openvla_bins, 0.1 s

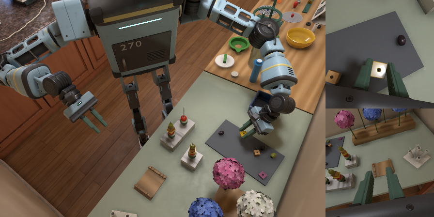R -219 66 819, 68 73 12, -63 65 -42, 24. L 356 107 1018, -47 59 66, -19 -79 58, 27. Base. Camera 972, -7 -59 -80

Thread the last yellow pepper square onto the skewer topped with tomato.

128 128 128 128 128 128 55 116 121 124 134 131 139 58 128 128 128
